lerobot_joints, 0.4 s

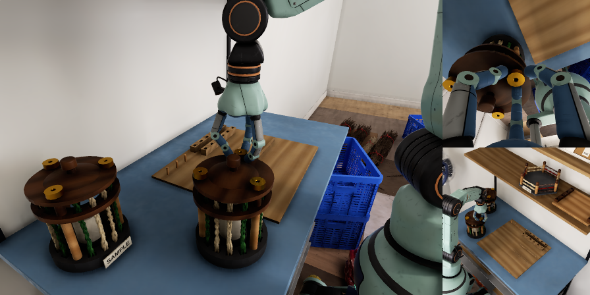R joints -21 -9 117 -4 62 169, 313 114 991, 0 0 -100, -83 -56 0, 30, tips 0 -23 146, 20 11 147, -19 12 146. Torso joints 154. Base. Camera 103 558 1258, 44 -77 -47, -87 -50 0
{"j1.pos": -21.0, "j2.pos": -9.3, "j3.pos": 117.2, "j4.pos": -4.5, "j5.pos": 61.6, "j6.pos": 168.7, "grip.pos": 21, "thumb_x.pos": 0.0, "thumb_y.pos": -23.4, "thumb_z.pos": 146.3, "index_x.pos": 19.7, "index_y.pos": 11.5, "index_z.pos": 146.8, "middle_x.pos": -19.5, "middle_y.pos": 12.3, "middle_z.pos": 146.4, "t1.pos": 154.3, "forward.pos": 0.0, "left.pos": 0.0, "turn_left.pos": 0.0}

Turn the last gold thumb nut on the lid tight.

{"j1.pos": -21.2, "j2.pos": -9.7, "j3.pos": 116.2, "j4.pos": -4.5, "j5.pos": 63.1, "j6.pos": 125.3, "grip.pos": 23, "thumb_x.pos": 0.0, "thumb_y.pos": -24.5, "thumb_z.pos": 146.4, "index_x.pos": 21.1, "index_y.pos": 12.1, "index_z.pos": 146.9, "middle_x.pos": -21.3, "middle_y.pos": 12.3, "middle_z.pos": 146.4, "t1.pos": 154.3, "forward.pos": -0.1, "left.pos": 0.0, "turn_left.pos": 0.0}
